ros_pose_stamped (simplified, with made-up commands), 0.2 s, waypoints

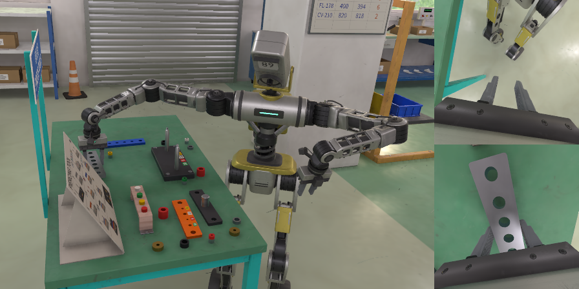R 220 -706 50, 0 0 -100, 56 -83 0, 55. L 321 170 104, -31 -15 -94, -45 89 0, 36. Base. Camera 1710 28 861, -91 -13 -40, -17 98 6
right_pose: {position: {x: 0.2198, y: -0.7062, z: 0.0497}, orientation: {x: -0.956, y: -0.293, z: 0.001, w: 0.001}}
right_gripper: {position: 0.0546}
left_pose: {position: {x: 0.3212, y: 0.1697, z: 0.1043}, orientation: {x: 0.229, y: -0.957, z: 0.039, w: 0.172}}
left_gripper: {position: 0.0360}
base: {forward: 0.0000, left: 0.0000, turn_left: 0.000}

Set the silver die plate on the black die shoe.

right_pose: {position: {x: 0.2455, y: -0.6657, z: 0.1278}, orientation: {x: -0.956, y: -0.295, z: -0.001, w: -0.001}}
right_gripper: {position: 0.0445}
left_pose: {position: {x: 0.3213, y: 0.1709, z: 0.1039}, orientation: {x: 0.228, y: -0.958, z: 0.042, w: 0.168}}
